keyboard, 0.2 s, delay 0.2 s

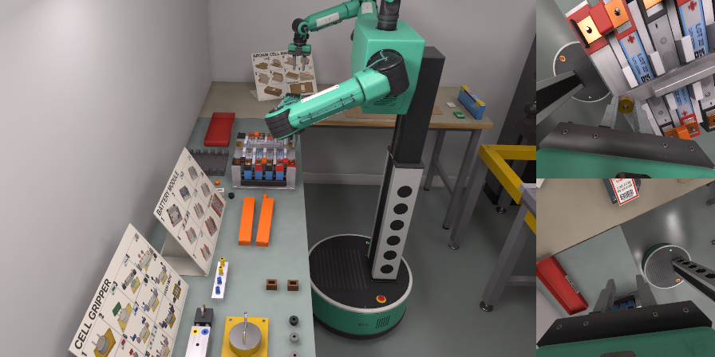R 169 707 2133, 1 100 0, 97 -1 -25, 37. L 118 918 1695, 1 100 1, -78 0 62, 25. Base. Camera 1056, 1 55 84, 100 -1 0

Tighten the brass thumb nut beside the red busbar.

L> e24 x9
